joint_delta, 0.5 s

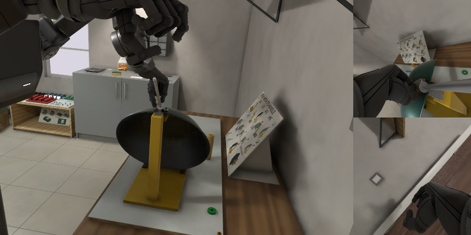R joints 73 60 -42 114 40 -69 45, 601 -283 508, 64 0 -77, 77 0 64, 10, tips 14 23 90, 14 56 92, 5 36 62, -9 34 55, -18 33 50. L joints 133 11 -132 104 98 -78 131, 508 99 318, 0 0 -100, -59 -81 0, 1, tips 13 -29 104, 13 -49 105, 6 -37 61, -8 -34 54, -18 -33 49. Torso joints 787. Base. Camera 661 -631 538, -12 94 -33, 99 15 8

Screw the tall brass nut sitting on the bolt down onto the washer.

R501499499500499499500500t500500500i500500500m500500499r500500500l500500499 L513556500572397580394499t500495499i501504499m500500496r500499497l501499497 B500500500
